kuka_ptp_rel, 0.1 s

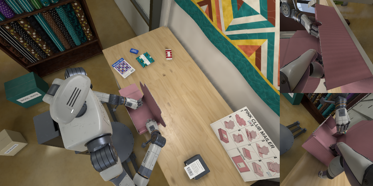R joints 1 40 -29 115 64 -63 -64, 370 -132 829, 19 6 -98, -4 100 5, 70, tips 15 4 124, 21 89 125, 4 90 125, -12 90 122, -27 90 109. L joints -24 23 -33 125 -21 -32 -32, 377 86 855, 75 22 -63, -36 93 -10, 0, tips 14 -44 123, 19 -55 126, 4 -54 126, -11 -40 118, -28 -49 110. Torso joints 780. Base. Camera 217 -315 2021, 15 37 -92, 90 -43 -2

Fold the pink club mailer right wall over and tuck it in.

R: PTP_REL {A1 0.20, A2 -0.18, A3 -0.10, A4 -0.61, A5 0.54, A6 -0.16, A7 -0.17}
R: GRIP(68.8)
L: GRIP(0.3)
